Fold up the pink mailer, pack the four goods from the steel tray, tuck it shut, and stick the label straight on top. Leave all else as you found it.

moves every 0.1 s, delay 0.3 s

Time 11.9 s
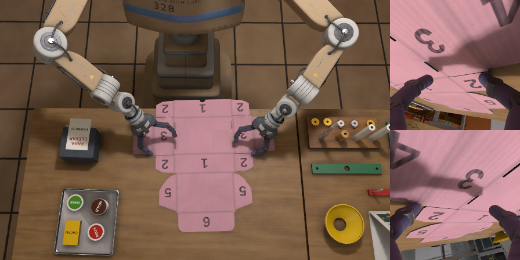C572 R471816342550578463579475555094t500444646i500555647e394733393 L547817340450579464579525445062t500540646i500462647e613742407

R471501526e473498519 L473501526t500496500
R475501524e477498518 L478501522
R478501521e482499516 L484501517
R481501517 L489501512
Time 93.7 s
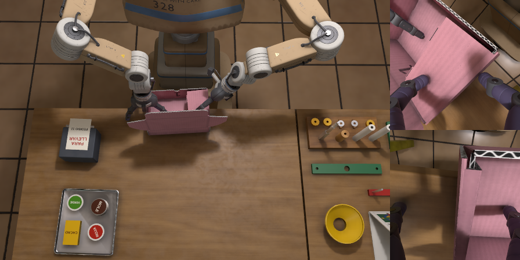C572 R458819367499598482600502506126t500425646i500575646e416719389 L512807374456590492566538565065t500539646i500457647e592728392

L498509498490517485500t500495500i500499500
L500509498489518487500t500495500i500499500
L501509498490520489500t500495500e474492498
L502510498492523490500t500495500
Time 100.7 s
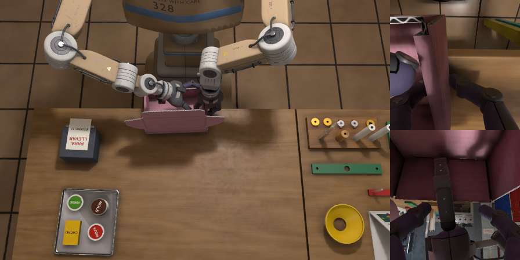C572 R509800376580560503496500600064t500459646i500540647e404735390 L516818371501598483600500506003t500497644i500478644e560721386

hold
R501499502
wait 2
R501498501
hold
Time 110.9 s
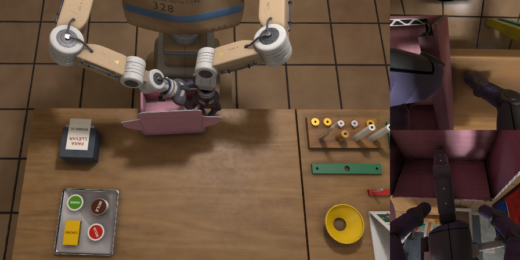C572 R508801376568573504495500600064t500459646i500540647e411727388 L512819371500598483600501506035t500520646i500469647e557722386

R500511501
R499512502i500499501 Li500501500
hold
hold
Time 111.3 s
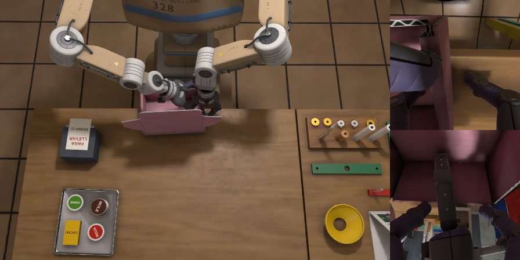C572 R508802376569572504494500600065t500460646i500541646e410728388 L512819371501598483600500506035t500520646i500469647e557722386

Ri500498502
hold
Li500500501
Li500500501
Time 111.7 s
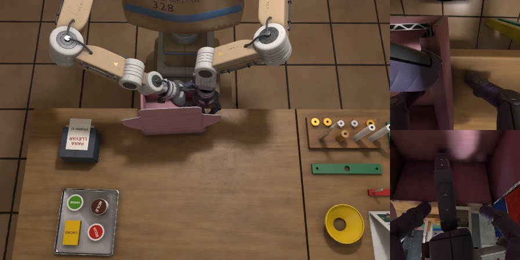C572 R508802376570571504494500600065t500459646i500541646e410728388 L512819371501598483600500506035t500520646i500469646e557722386

Ri500498502
hold
Li500499500
Ri500498502
hold
R499511502t500494500i500504502 L502500501t500495500i500504500
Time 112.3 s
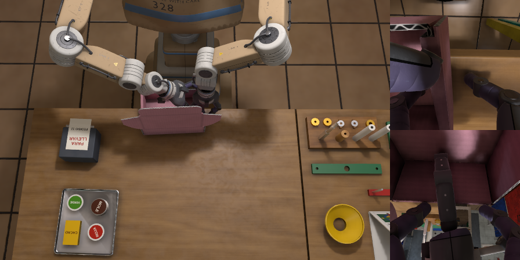C572 R508802376570571505494500600065t500459646i500541647e410728388 L512819371501598483600500506035t500520646i500469646e557722386

R498506502t500479499i500519501 L502498501
R497499502500501501500t500464498i500536499 L502495501t500495500
R496493502500501499500t500462496i500540497 L500494501t500495500i500504500
R492486502499500498500t500480497i500529494 L498495502t500495500i500504500
R475485502499500497500t500497500i500505498 L496496502t500495500i500504500
R457488502500500496500t500504502i500495501 L495496501t500495500i500504500
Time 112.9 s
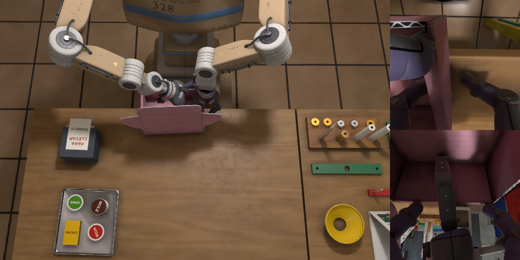C572 R507801376569572505495499600116t500432646i500564649e408728389 L513818370501599483600500506026t500515646i500472646e557721386

R449492501500500496500t500505502i500493502e452495518 L494497500t500495500i500504500
R452495500e460495519 L495498501500501500500t500495500i500504500
R465496500500499501500t500502501 Lt500501500i500504500
R480498500500499504500 Lt500502500i500504501
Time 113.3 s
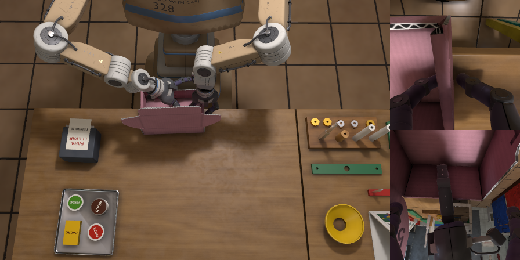C572 R494796376573568504495500600126t500423645i500576646e392725394 L511817370501598483600500506015t500508646i500477646e555720387

R488498498500500508500 Li500504501
R491498498500500510500 Li500505500
R494498499500500510500 L501499501i500506500
R495498500500500508500 Lt500496499i500506498
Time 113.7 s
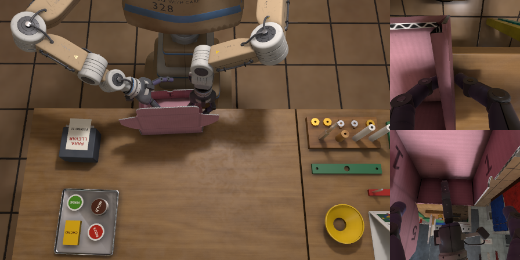C572 R480795375572569504495500600126t500425646i500574646e384724398 L510817370501599483600500505011t500508646i500481647e554720387

Lt500489495i500515493
R500499500 Lt500482491i500524488
R501499500500500501500 Lt500481489i500527486
hold
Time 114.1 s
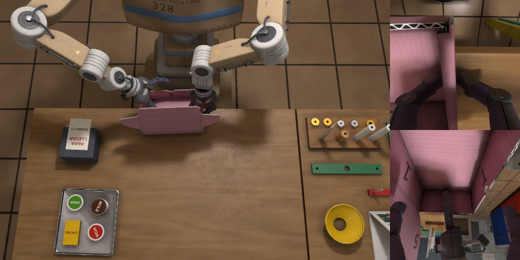C572 R476795374562578504495500600126t500425646i500574646e387718398 L510817370501599483600500505006t500508646i500485647e554720387

Lt500482490
hold
hold
hold
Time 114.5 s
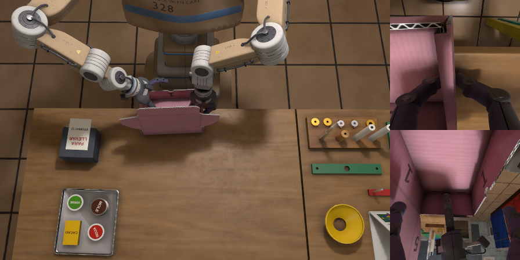C572 R476795374561579504495499600126t500425646i500574646e388717397 L510817370501599483600500505003t500506645i500486646e554720387

L502498501
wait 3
R496499499503505503500 L498499496
R491499495506512506500 L495499490500501500500
R488499492508517509500 L493499485500502500500
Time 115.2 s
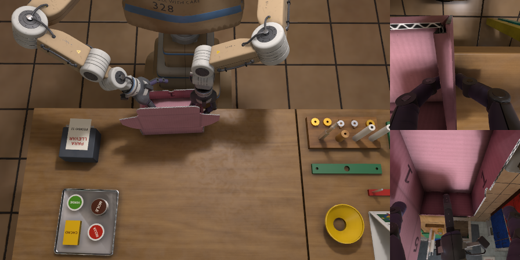C572 R476795374561579504495499600126t500425646i500574646e388717397 L510817370501599483600500505003t500506645i500486646e555720387

R485499491510521511500 L492499481499502500500
R483499490510525512500 L492499479499502500500
R481499489510528514500e514485497 L491498478500502500500
R480499487509531515500e518484496 L490498478500502500500
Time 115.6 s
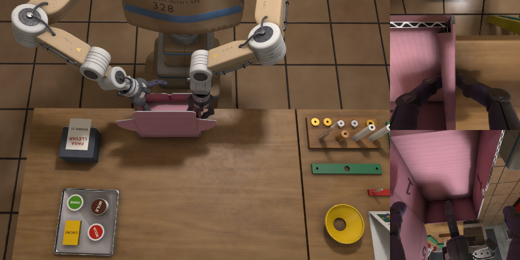C572 R472795371553584500515490598126t500425646i500574646e389715397 L507817365501599483600500503003t500506645i500486646e553721387

R479499487508533515500e520488495 L492498479499502501500
R478500487506534514500e520491495 L494499483
R479499487504534514500 L495499488499501500500
R480499487502534513500 L497499494
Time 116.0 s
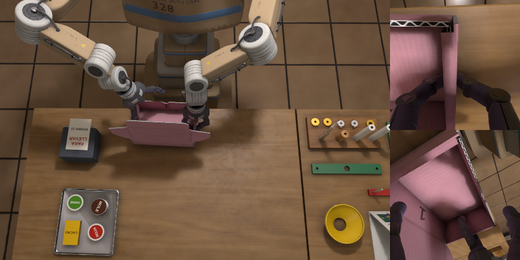C572 R461796365531595493563485576126t500425646i500574646e395708396 L503817354500599483600500499003t500506645i500486646e545723388

R481499487500533512500
R483500489498529510500 L501498501
R484500491497527509500
R487500492497522507500
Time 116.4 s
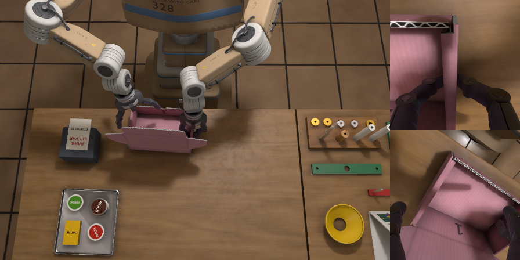C572 R451796358508599487594497535126t500425646i500574646e403706394 L501817350500598483600499498003t500506645i500486646e542724389

R490499494497517505500
R495499497498510503500
hold
hold
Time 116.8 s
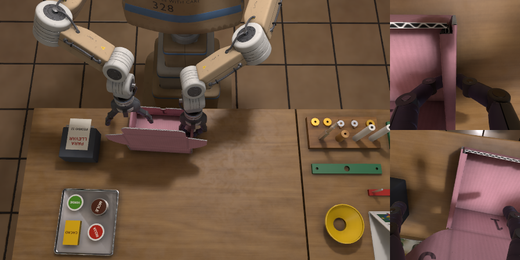C572 R444797354493598483600508502126t500425646i500574646e409706393 L501817350500598482600500498003t500506645i500486646e542723389

hold
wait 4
B501499503
B502496512
B505493525
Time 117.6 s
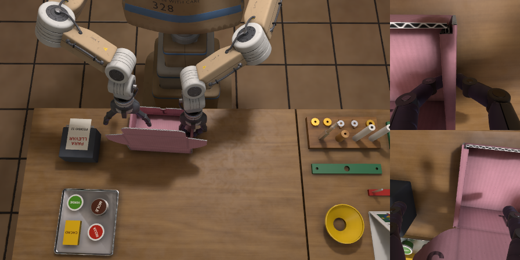C572 R444797354491598483600509499126t500425646i500574646e409706393 L501817350500598482600500498003t500506645i500486646e542723389

B508489539
B510485550
B512483559
R500498502 B514481568
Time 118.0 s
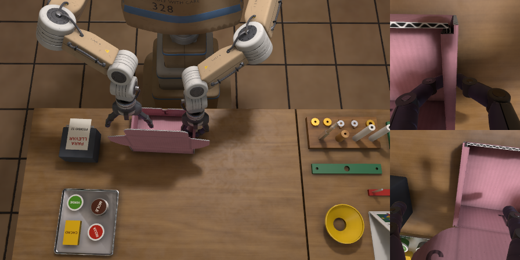C572 R448797350492598482600509504126t500425646i500574646e412706385 L505817349501598482600500504003t500506645i500486646e545724390

B515479571
B516478574
B516479576
B515480574
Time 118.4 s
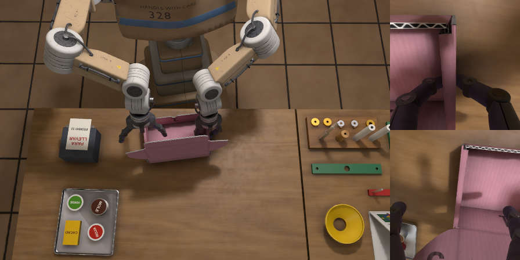C572 R460797339495598481598509520126t500425646i500574646e418706370 L517817348504598483598500520003t500506645i500486646e549724394

B514481567
B513482560
B510485550
B508489540
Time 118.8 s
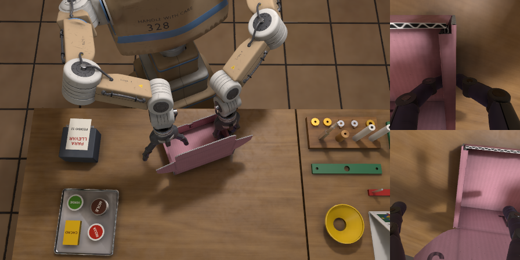C572 R480797328499598481591509541126t500425646i500574646e433706349 L534817349508598484591500541003t500506645i500486646e555723402

B505492527
B502496512
hold
hold
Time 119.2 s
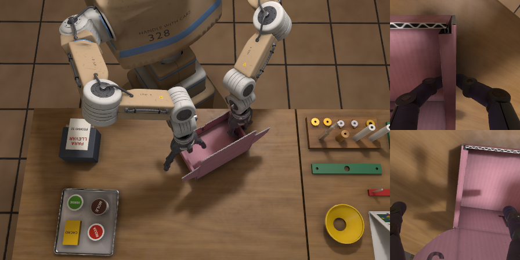C572 R497797323502598481583509555126t500425646i500574646e447706335 L546817352510598486583500555003t500506645i500486646e558723408

hold
hold
R500511500500501500500 Lt500488494i500518492
R500524498 Lt500497499i500505499
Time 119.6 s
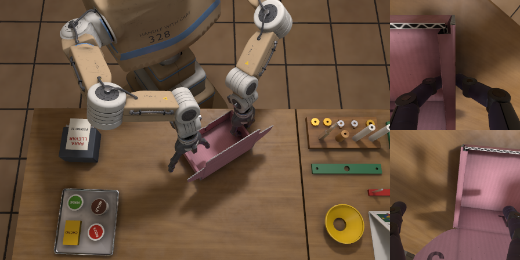C572 R498796323503598481582509556126t500425646i500574646e447706335 L546817353510598486582500557003t500506645i500486646e558723408

R499532498500502500500 Lt500502500i500499500
R499535498 Lt500503500i500497500
R500531499 Lt500508500i500494500
R499526500 Lt500517500i500488500
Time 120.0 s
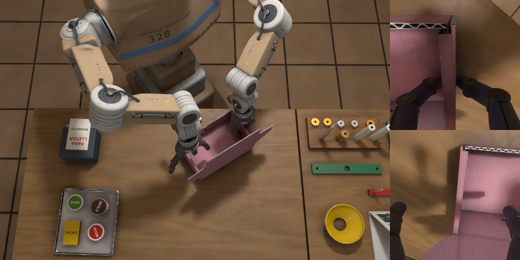C572 R498804322502598481583509555126t500425646i500574646e449713334 L546817353510598486582500557005t500507646i500485647e558723408

R499518501 Lt500513500i500491500
R499511502 L500498502i500498500
R500507502 L500496502
R500508502 L500493501
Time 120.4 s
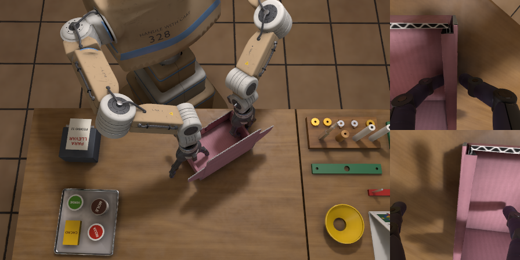C572 R498817321502598481583509554126t500425646i500574646e450721333 L546817353510598486582499557027t500520646i500477647e558723408

R500508502499501502500 L500487500
L500479500500501500500
Ri500498501 L498469500500502500500
L498464499500503501500
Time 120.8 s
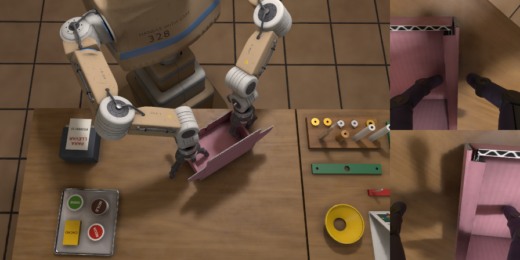C572 R497819321504598482584506554126t500425646i500575646e449722332 L546815353511598486582499557031t500524646i500476647e558723408

L506470504498502506500
Ri500498502 L518479510495501511500
L531485516492501519500
L538488519490502525500
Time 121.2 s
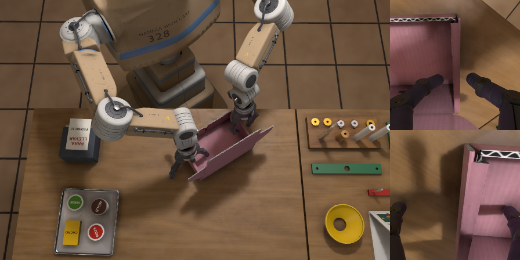C572 R497819321506598483584505554126t500425646i500575646e448722331 L545803352510598485584500554030t500524646i500477647e558715410

Ri500495502 L540490519489502529500e565517558
Ri500495502 L536492515489502529500
Ri500495502 L527494506489503527500
L522496495489503526500
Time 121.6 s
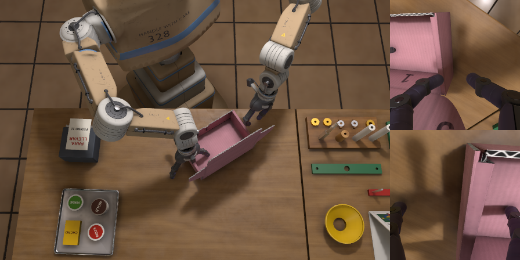C572 R498819321506598483584505554126t500426646i500576646e448722331 L558796358479594472580533550030t500524646i500477647e590716433

Ri500495502 L521498481488503525500
L521498470487502524500
Ri500494502 L515499470490501519500
L507499475493501512500
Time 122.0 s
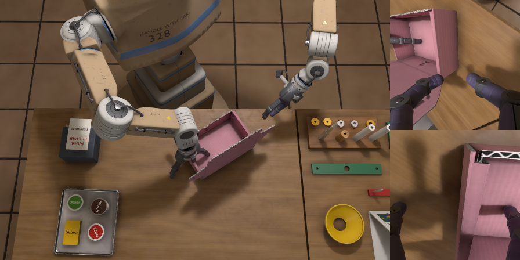C572 R498819321506598483584505554126t500425646i500576646e448722331 L569793358444572460561569539030t500524646i500477647e597729441

L493498483496500505500
Ri500493503 L481498489
L478499501
L481500512
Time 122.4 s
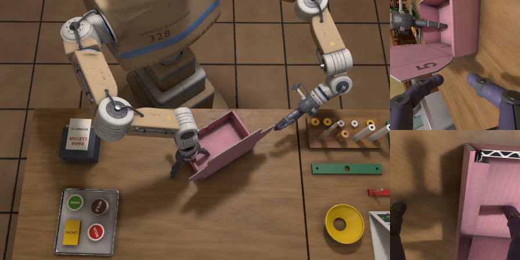C572 R498819321506598483584505554126t500425646i500575646e448722331 L575793347428552454544585528030t500524646i500477647e590737430

Ri500492503 L483501518499498500500
L482502519498496499500e521506534
Ri500492503 L480502516497494498500
Ri500492503 L476502513496492498500
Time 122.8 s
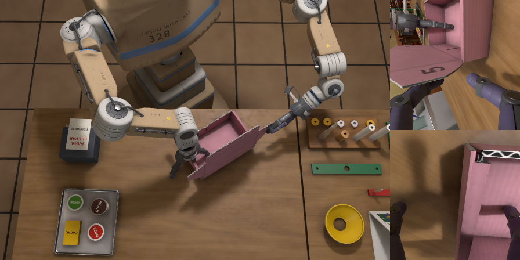C572 R498819321506598483584505554126t500425646i500576646e448722331 L566793348428551452543586527030t500524646i500477646e595739437

L474501507495490497500i500498501
L473499501494489496500
Ri500491503 L474498495494489497500i500497501
L476498490494489497500
